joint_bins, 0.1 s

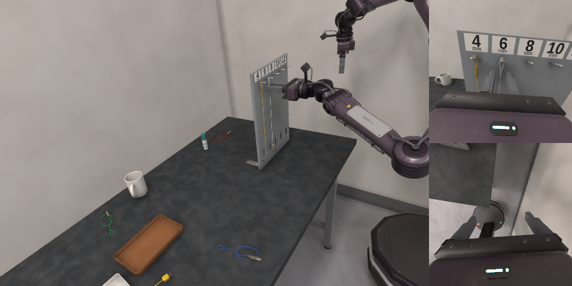R joints -28 146 45 101 -80 46 141, 467 -230 337, 0 0 -100, 0 -100 0, 110. L joints 55 42 -52 102 0 -37 -118, 719 112 367, 97 -25 0, -25 -97 0, 24. Torso joints 679. Base. Camera 458 1138 736, 42 -76 -49, -90 -40 -16

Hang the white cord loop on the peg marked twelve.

128 128 128 128 128 128 128 255 129 127 128 126 128 128 128 55 128 128 128 128
